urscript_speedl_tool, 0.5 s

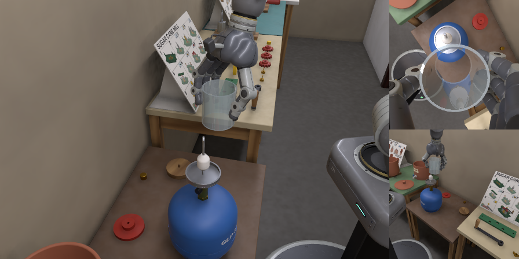R 59 406 668, -24 95 -19, -64 -1 77, 76, tips 0 -51 176, 30 40 178, 0 49 178, -30 39 178. Base. Camera 865, 0 59 81, 100 1 0

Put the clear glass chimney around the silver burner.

speedl(in_tool([0.127, -0.033, 0.002, 0.18, 0.01, -0.55]), a=5)
rq_move(153)
set_thumb([0.000, 0.000, 0.000])
set_index([0.000, 0.000, 0.000])
set_middle([0.000, 0.000, 0.000])
set_ring([0.000, 0.000, 0.000])
set_base([0.000, 0.000, 0.000])
